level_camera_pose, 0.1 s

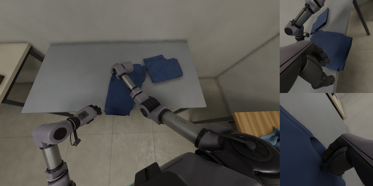R -197 703 453, -2 95 31, -98 -8 19, 6, tips 15 36 125, 21 58 125, 5 56 125, -12 57 122, -30 56 110. L -276 593 76, -12 99 12, -69 0 -73, 35, tips 15 -22 124, 23 -72 125, 5 -72 125, -13 -72 121, -33 -73 109. Base. Head -25 69. Camera 726, 0 93 36, 100 0 0
R451676363498595531402492519006t500500500i500500500m500500500r500500500l500500500 L431648269488599512431500427035t500500500i500500500m500500500r500500500l500500500 B500500500 E500500

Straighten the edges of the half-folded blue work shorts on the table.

R451676363498595531402492519000t500505500i500495500m500495500r500495500l501494500 Lr499499500l500499500
